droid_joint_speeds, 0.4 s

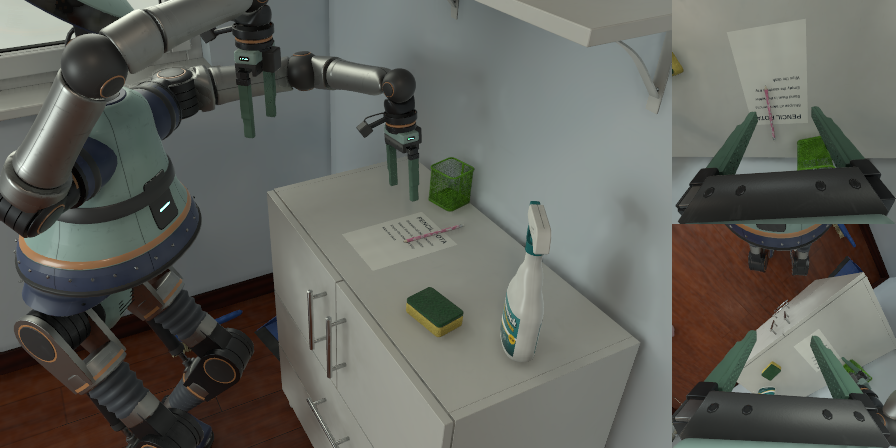R joints 145 -2 -106 69 -33 97 -113, 344 50 342, 0 0 -100, 0 100 0, 80. L joints 93 43 -83 72 89 -92 73, 559 283 110, 10 -6 -99, -69 72 -11, 80. Torso joints 253. Camera 834 -921 846, -28 78 -56, 94 33 -1

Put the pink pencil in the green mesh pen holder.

[0.00, -0.01, 0.00, -0.03, 0.00, 0.02, -0.01, 0.00, 0.37, -0.41, -0.50, -0.17, -0.25, 0.07, 0.23, 0.00, -0.006]
